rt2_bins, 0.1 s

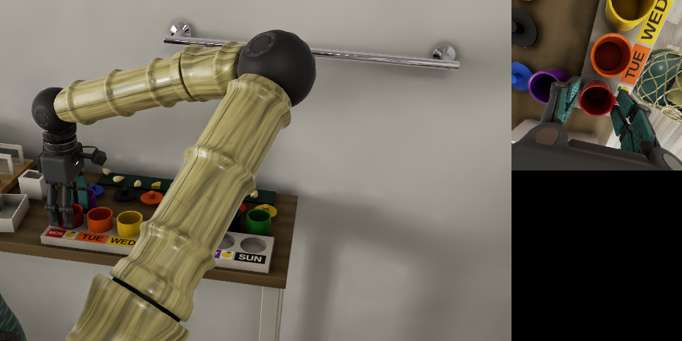R 610 47 50, 1 0 -100, -100 -2 -1, 63. Camera -300 -463 714, 87 11 -49, 16 -99 5

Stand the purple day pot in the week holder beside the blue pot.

0 128 128 128 128 128 128 113
